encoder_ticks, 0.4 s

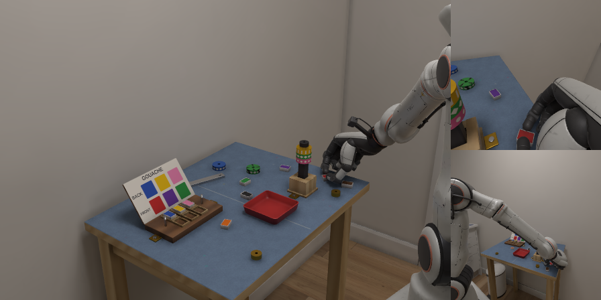R joints 39 4 126 61 35 -64, 564 -198 6, 26 42 -87, 85 -52 0, 4, tips 25 45 156, 26 80 158, 9 62 105, -14 57 94, -30 56 84. Torso joints 340. Camera -340 874 739, 72 -56 -42, -62 -78 -3
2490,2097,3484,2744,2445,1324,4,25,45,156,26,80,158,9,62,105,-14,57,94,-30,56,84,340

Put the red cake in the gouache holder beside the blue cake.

2490,2085,3476,2708,2454,1361,0,25,52,152,27,74,154,9,61,99,-14,57,89,-29,57,80,340
